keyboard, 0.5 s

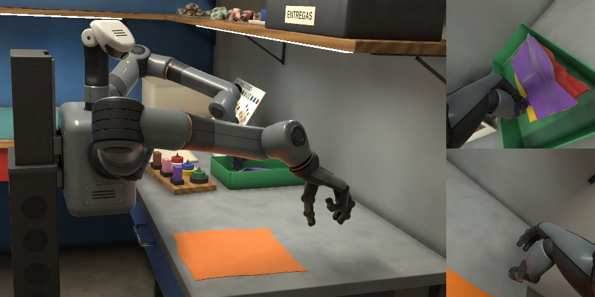R 248 443 1190, 7 100 2, 95 -7 29, 48, tips 17 14 124, 26 79 125, 6 79 125, -13 40 67. L 66 509 1822, -23 97 12, -88 -15 -45, 0, tips 16 -44 123, 24 -51 125, 6 -46 124, -14 -43 56. Base. Camera 549, 1 24 97, 100 -5 0

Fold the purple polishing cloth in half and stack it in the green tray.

L> d4 f8 w1 i2 e1 j6 thumb -4 34 16 index 2 -21 9 middle 0 -21 11 ring 0 2 7
